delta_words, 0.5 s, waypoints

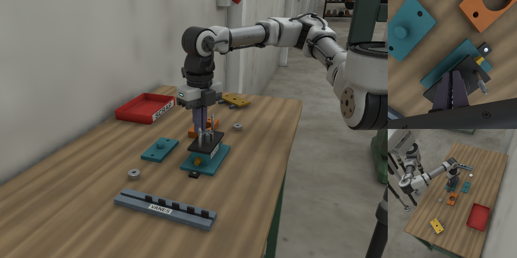R 9 355 743, 0 100 0, 79 0 61, 4. Base. Camera 1316, -1 43 90, 100 2 0

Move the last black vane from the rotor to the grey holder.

R left 7 up 47 near 9 tipaway 0 close 4 B500500500
